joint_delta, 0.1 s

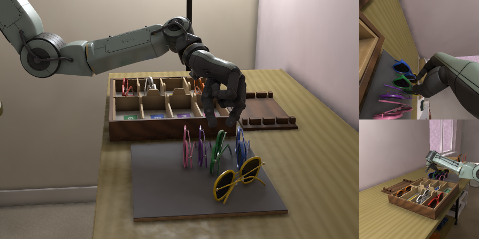R joints 12 26 80 -54 -69 8, 678 -324 96, -24 -69 -68, 86 -48 19, 7, tips 20 37 149, 21 75 150, 8 53 89, -14 49 80. Torso joints 601. Base. Camera 426 -1301 467, 15 93 -35, 99 -16 0

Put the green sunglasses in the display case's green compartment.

R500498499499503507500t500500500i500499500m500500500r500500500
